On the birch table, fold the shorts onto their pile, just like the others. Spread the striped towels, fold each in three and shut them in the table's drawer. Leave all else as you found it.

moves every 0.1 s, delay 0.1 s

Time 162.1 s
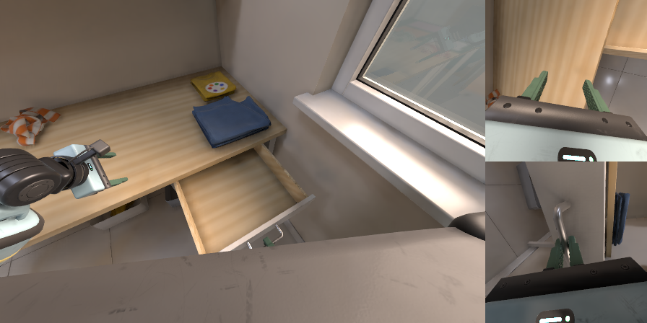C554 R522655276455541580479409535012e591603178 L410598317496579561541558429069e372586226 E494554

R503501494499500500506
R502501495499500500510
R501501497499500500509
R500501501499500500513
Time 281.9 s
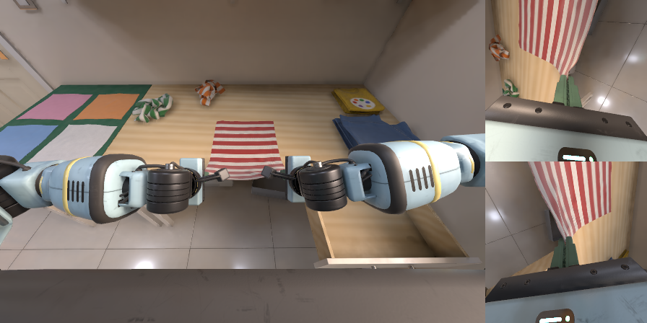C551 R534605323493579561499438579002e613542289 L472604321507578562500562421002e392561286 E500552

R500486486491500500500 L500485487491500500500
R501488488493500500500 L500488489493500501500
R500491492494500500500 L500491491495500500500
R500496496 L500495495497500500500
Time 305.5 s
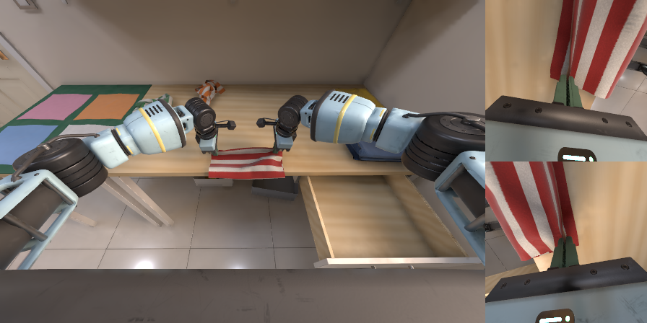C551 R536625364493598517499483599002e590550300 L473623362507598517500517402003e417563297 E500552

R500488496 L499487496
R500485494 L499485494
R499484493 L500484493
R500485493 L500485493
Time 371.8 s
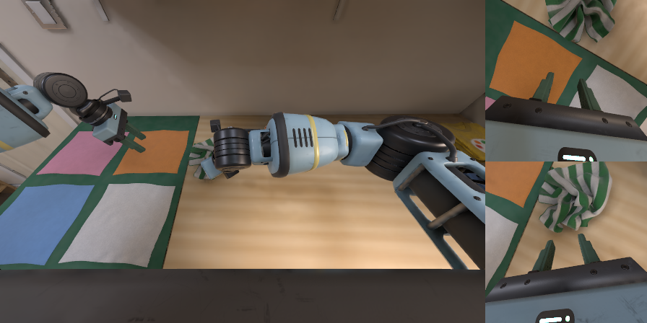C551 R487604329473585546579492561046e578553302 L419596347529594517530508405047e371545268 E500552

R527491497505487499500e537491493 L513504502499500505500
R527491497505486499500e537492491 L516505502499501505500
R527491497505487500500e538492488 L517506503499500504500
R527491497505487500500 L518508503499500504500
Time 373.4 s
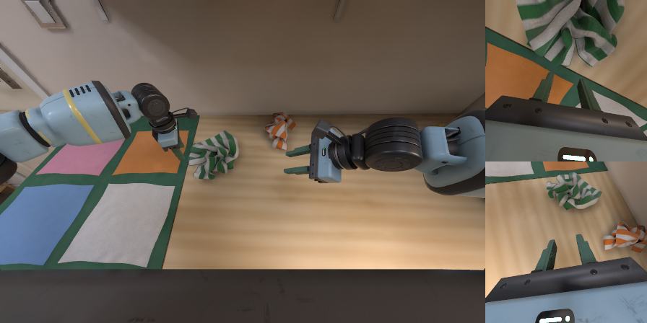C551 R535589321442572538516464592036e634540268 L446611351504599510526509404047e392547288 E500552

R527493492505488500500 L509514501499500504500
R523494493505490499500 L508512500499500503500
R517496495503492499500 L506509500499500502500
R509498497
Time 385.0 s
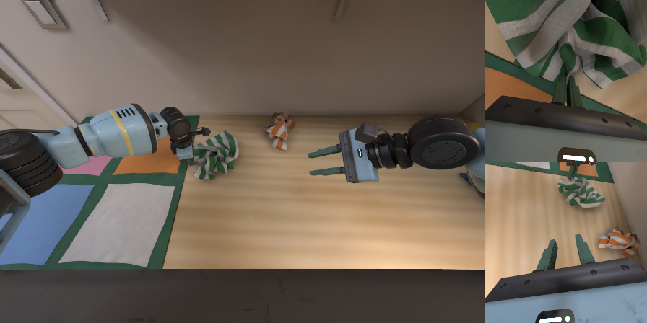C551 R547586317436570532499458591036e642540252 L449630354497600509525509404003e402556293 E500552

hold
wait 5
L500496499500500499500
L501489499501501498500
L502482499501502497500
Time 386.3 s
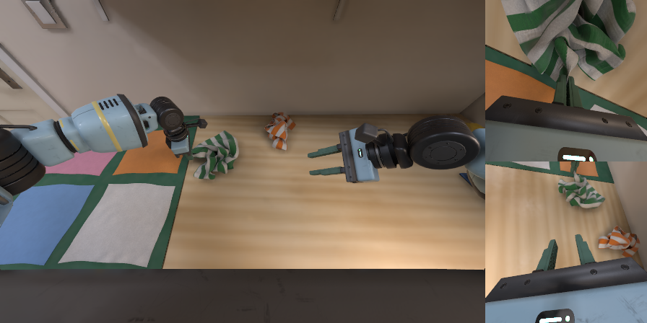C551 R547586317436570532499458591036e642540252 L451618353505599512521511403003e396551291 E500552

L505478496503503495500
L507478495503504495500
L507478495504504495500e489489494
L508479494504504495500
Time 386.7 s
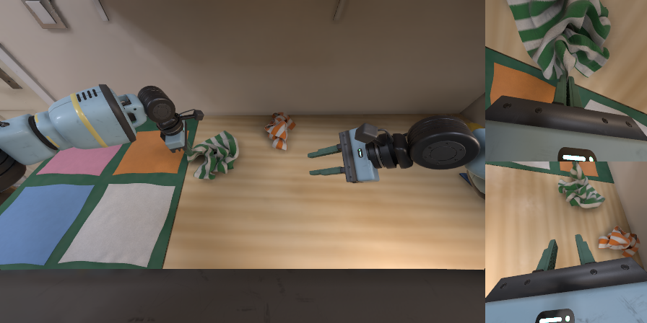C551 R547586317436570532499458591036e642540252 L453609351512598517518514403003e393549289 E500552

L508479493504504495500
L509479493503504495500
L510479492503504495500
L511479491504504495500
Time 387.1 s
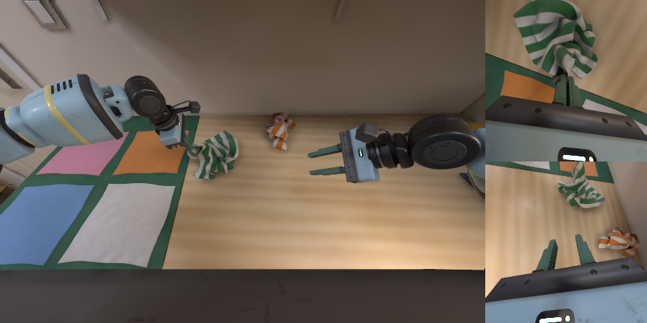C551 R547586317436570532499458591036e642540252 L458598348521595522513520403003e388545286 E500552

L511480490504503495500
L509484492503503496500
L506489494502502497500
L504494496
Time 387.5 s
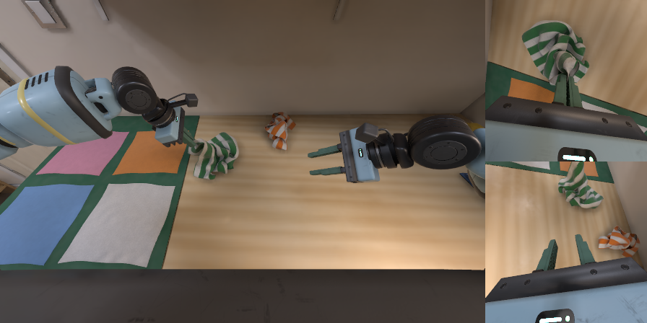C551 R547586317436570532499458591036e642540252 L462591344528592526510524403003e385543284 E500552

hold
L500500500500501500500
hold
hold
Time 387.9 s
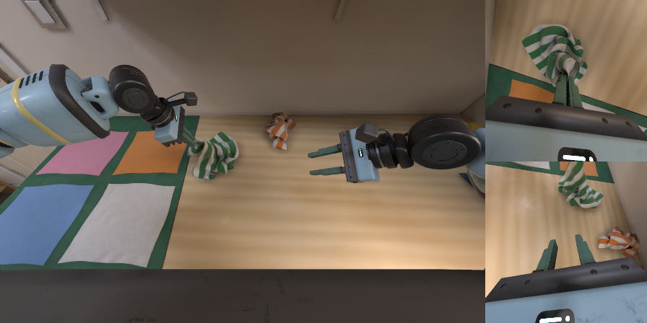C551 R547586317436570532499458591036e642540252 L462590344528592526509524403003e385543284 E500552

hold
B499500500
B492497500
B479492501
B465486502
B455482502
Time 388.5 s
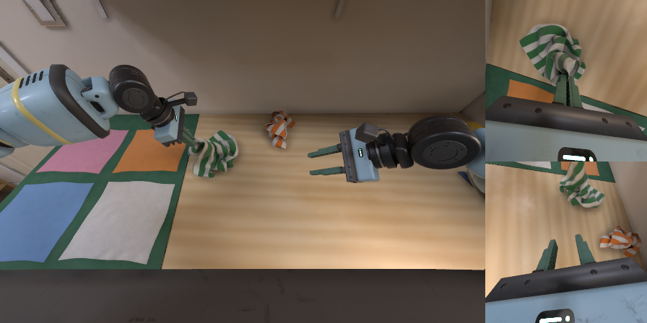C552 R547586317436570531499458591036e643540250 L462591343529592525509523403003e386543282 E500552

B450480502
B450480502
B456482502
B466486502
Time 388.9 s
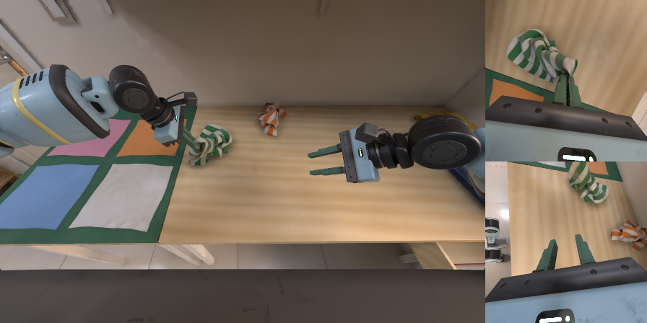C551 R547586317436570532499458591036e642540252 L462590344528592526509524403003e385543284 E500552

B479492501
R499501503500500500500 L499502503
hold
hold
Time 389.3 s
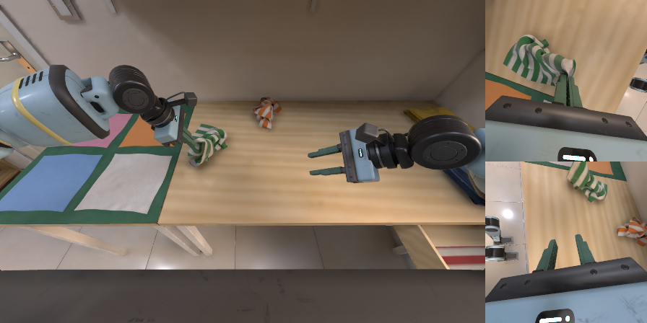C551 R547585317435569532499457590036e642541253 L462590344528592526509525404003e385543284 E500551

hold
hold
hold
hold
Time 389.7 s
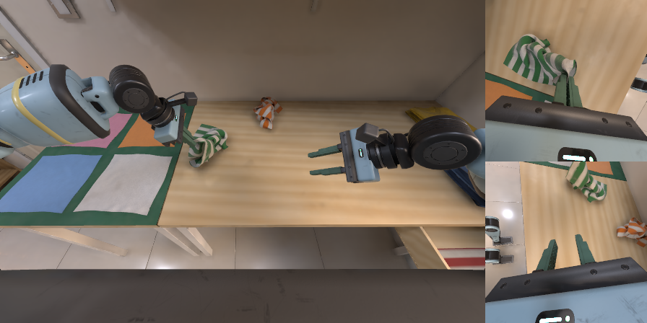C551 R547586317435569532499458591036e642540252 L462590344528592526509524403003e385543284 E500552

hold
hold
L500498500
L502493500500501499500
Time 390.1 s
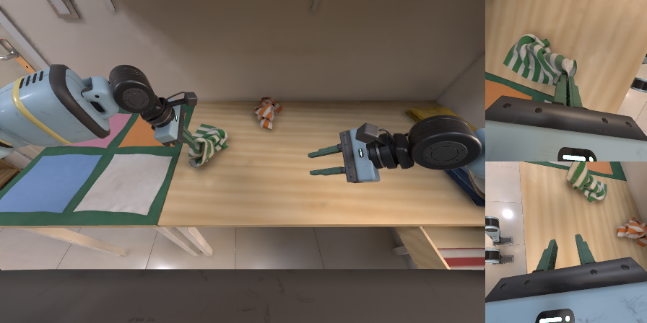C551 R547586317435569532499458591036e643540252 L462591344528592526509524403003e385543284 E500552

L504486500
L506478501501502498500
L509472500501503497500
L509471500500503497500
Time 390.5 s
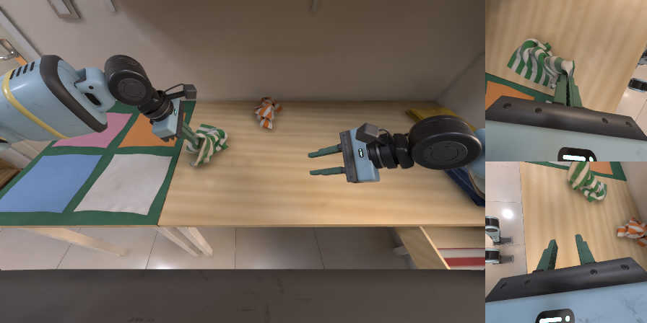C551 R547586317435569532499458591036e643540252 L464583344531591526508525403003e386541284 E500552

L509470500500503497500
L510471500500503497500
L510471500501504497500e505487503
L510471499501503497500e504487502
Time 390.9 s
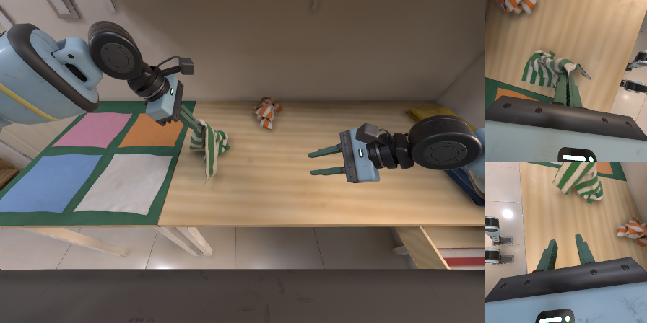C551 R547586317435569532499458591036e643540252 L468571344536590525505524403003e388537286 E500552

L510470499501503496500e506487503
L511471499500503496500
L511471499500503497500
L511473498500502498500
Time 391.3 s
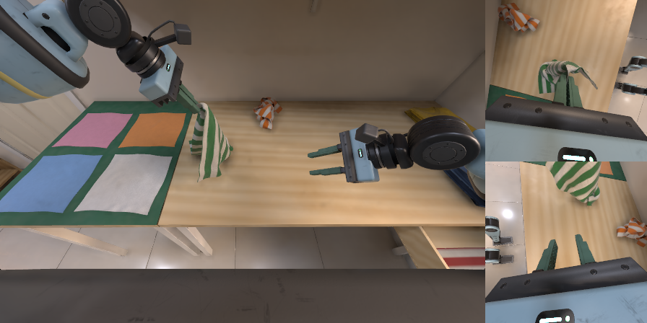C551 R547586317435569532499458591036e643541252 L473557343543587523501525403003e391531288 E500552

L511471499501501498500
L511471498
L511472498500501499500
L511472498500501498500
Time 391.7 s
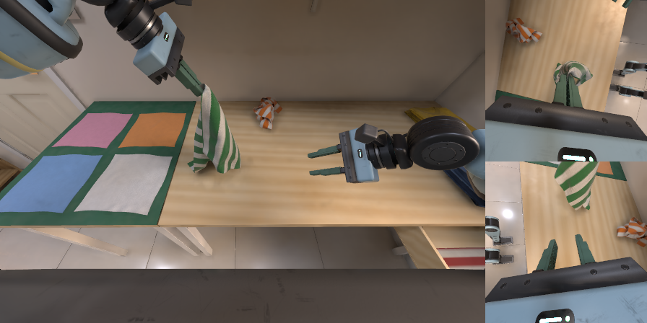C551 R547586317435569532499458591036e643541252 L477546343545586523500526403003e394527289 E500552

L512472498e512484503
L512472498500500499500e512483502
L513471497500500499500e514485503
L513472497500501498500e514486503
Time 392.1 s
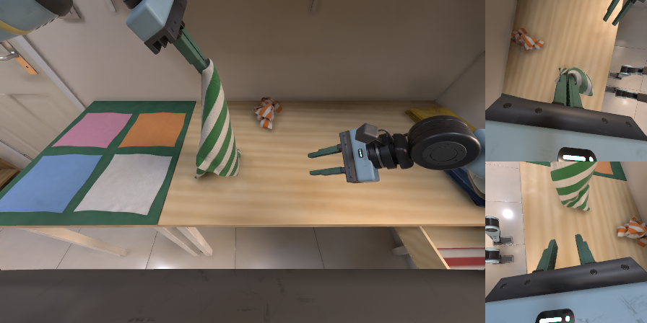C551 R547586317435569532499458591036e643540252 L482533342547585523500526403003e400520290 E500552

L513473497e513485501
L513473497500500499500e515484501
L513473497500500499500e516484501
L511477497
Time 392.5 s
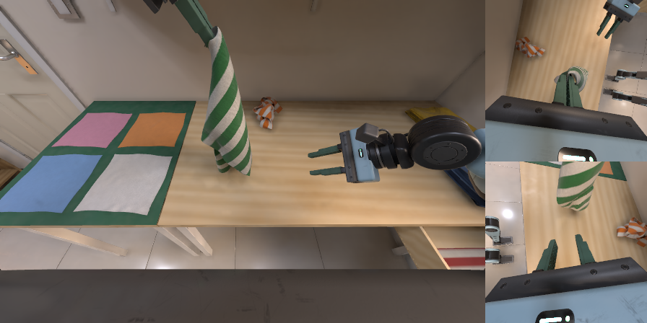C551 R547586317435569532499458591036e643540252 L489519340549584523500526403003e408511291 E500552

L508483498500500499500
L504492499
L501498500
hold
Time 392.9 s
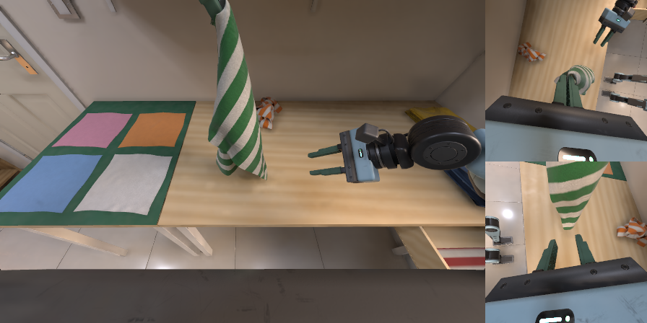C551 R547586317435569532499458591036e642540252 L492513339550584522500526403003e411509292 E500552

hold
hold
hold
hold
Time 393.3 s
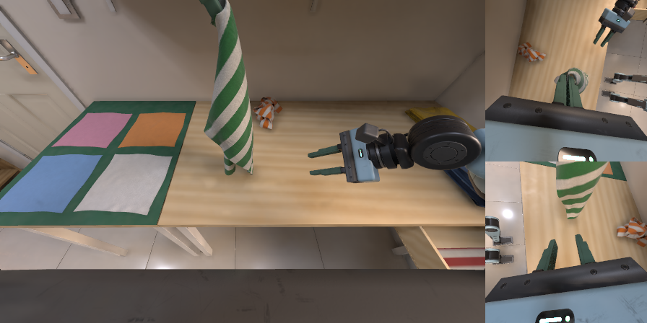C551 R547586317435569532499458591036e643540252 L492513339550584522500526403003e411509292 E500552

hold
hold
hold
hold
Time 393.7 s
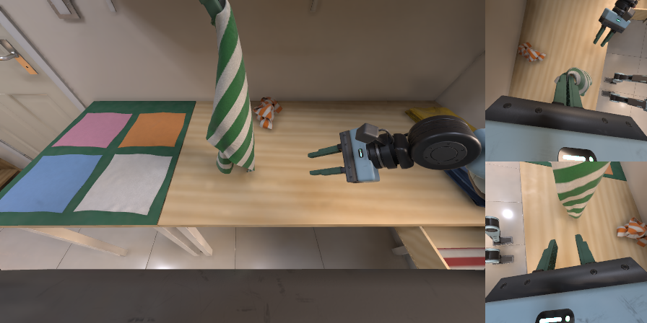C551 R547586317435569532499458591036e643540252 L492513339550584522500526403003e411509292 E500552

hold
hold
hold
hold
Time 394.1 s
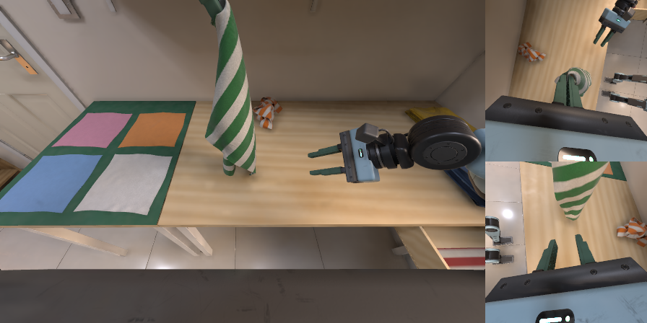C551 R547586317435569532499458591036e643540252 L492513339550584522500526403003e411509292 E500552

hold
hold
hold
hold
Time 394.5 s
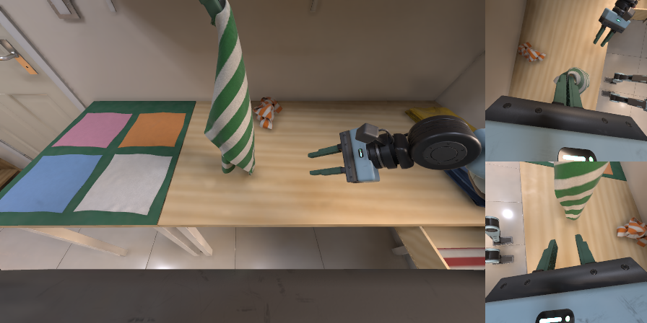C551 R547586317435569532499458591036e643540252 L492513339550584522500526403003e411509292 E500552

hold
hold
hold
hold
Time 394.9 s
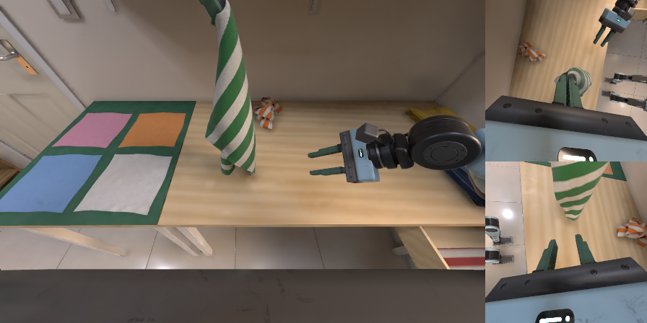C551 R547586317435569532499458591036e643540252 L492513339550584522500526403003e411509292 E500552

hold
hold
hold
hold
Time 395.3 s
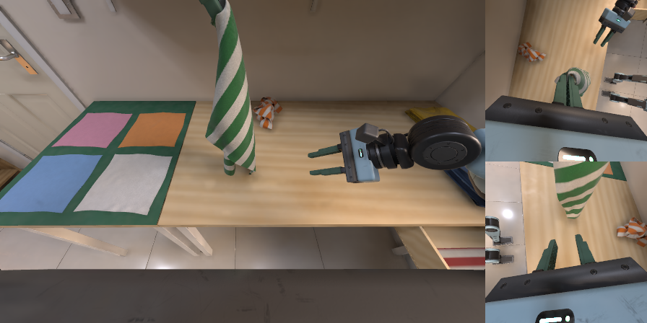C551 R547586317435569532499458591036e643540252 L492513339550584522500526403003e411509292 E500552

hold
hold
hold
hold
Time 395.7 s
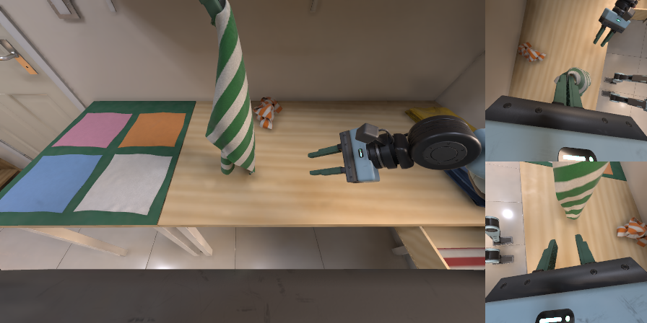C551 R547586317435569532499458591036e643540252 L492513339550584522500526403003e411509292 E500552

hold
hold
hold
hold
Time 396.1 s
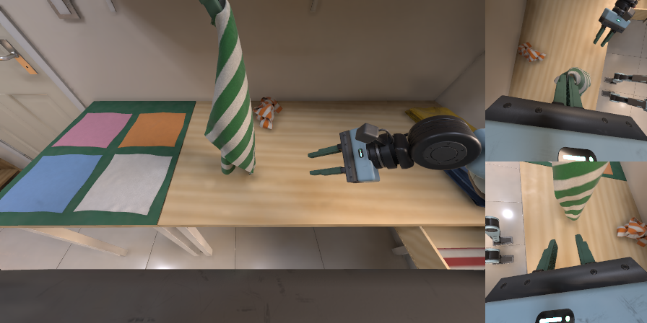C551 R547586317435569532499458591036e643540252 L492513339550584522500526403003e411509292 E500552

hold
hold
hold
hold
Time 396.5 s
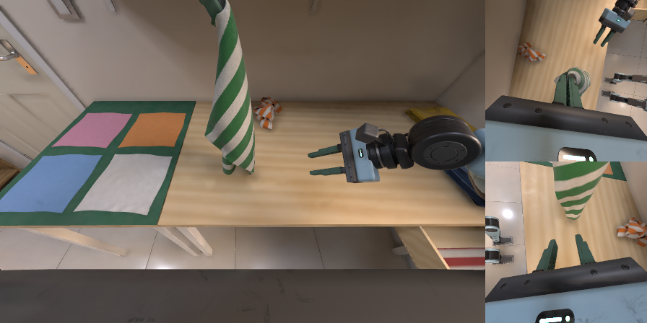C551 R547586317435569532499458591036e643540252 L492513339550584522500526403003e411509292 E500552

hold
hold
hold
hold
hold
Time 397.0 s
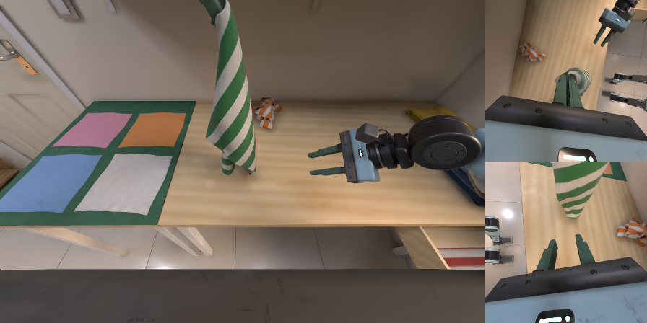C551 R547586317435569532499458591036e643540252 L492513339550584522500526403003e411509292 E500552

hold
hold
hold
hold
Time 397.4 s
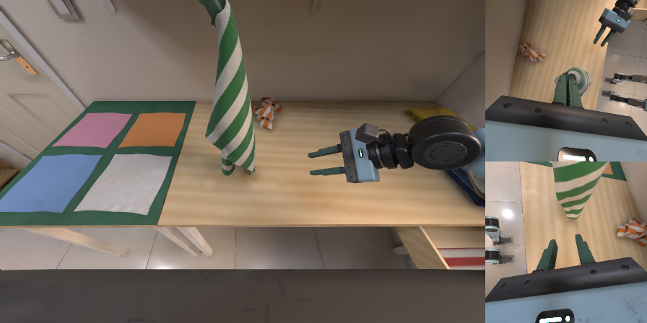C551 R547586317435569532499458591036e643540252 L492513339550584522500526403003e411509292 E500552

hold
hold
hold
hold
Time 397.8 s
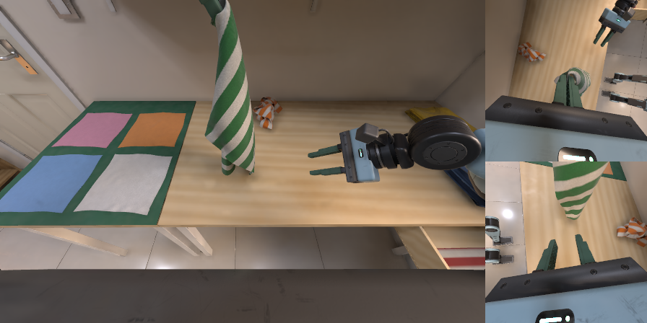C551 R547586317435569532499458591036e643540252 L492513339550584522500526403003e411509292 E500552

hold
hold
hold
hold
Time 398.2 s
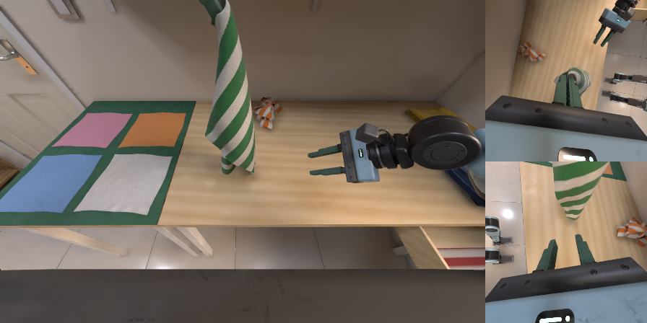C551 R547586317435569532499458591036e643540252 L492513339550584522500526403003e411509292 E500552

hold
hold
hold
hold
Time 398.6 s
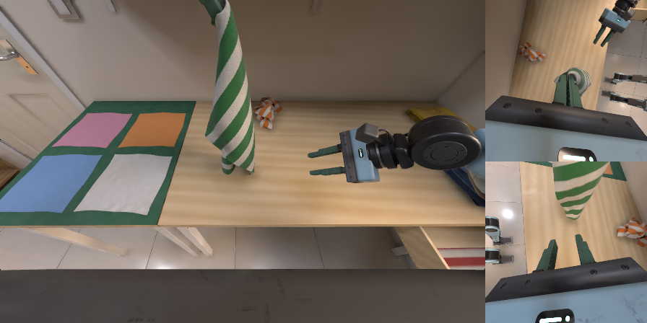C551 R547586317435569532499458591036e643540252 L492513339550584522500526403003e411509292 E500552

hold
hold
hold
hold
L500500500499497499500
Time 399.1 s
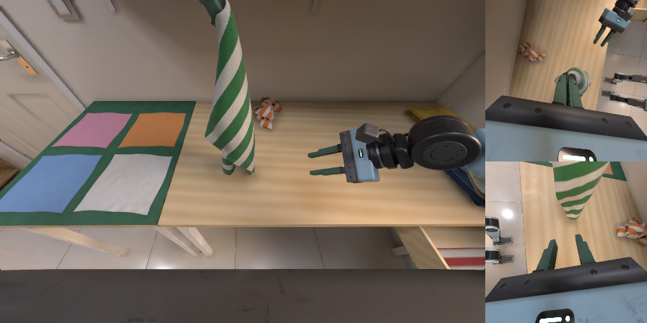C551 R547586317435569532499458591036e643540252 L492513339550584522500526403003e411509292 E500552

L501500501497494499500
L501500501494491499500
L502500500493488498500
L501499501493487498500
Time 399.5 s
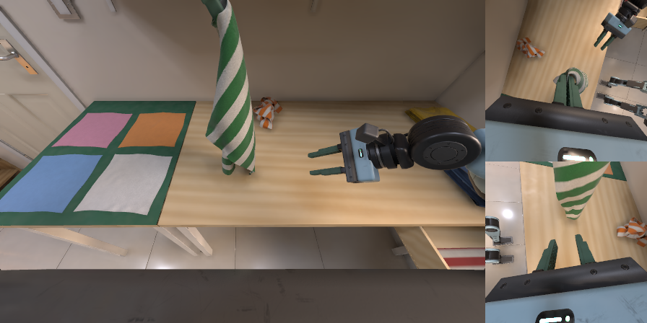C551 R547586317435569532499458591036e643540252 L492513340549584522512519403003e411509292 E500552

L501499501493487498500
L501500500493487498500
L502500500493487498500
L502500501492487498500e503494498
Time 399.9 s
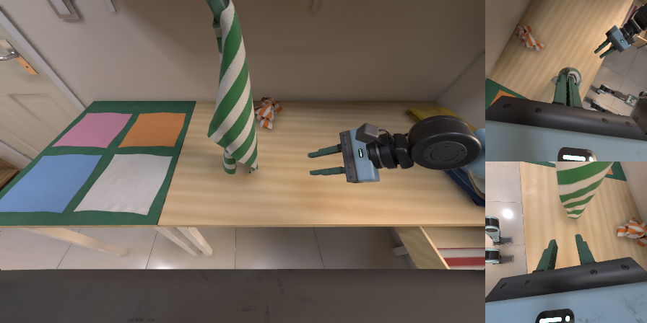C551 R547586317435569532499458591036e643540252 L493513340547585523534507406003e413507291 E500552

L501500501492486498500
L501500501493487498500
L501500501493487498500
L501500501493487498500
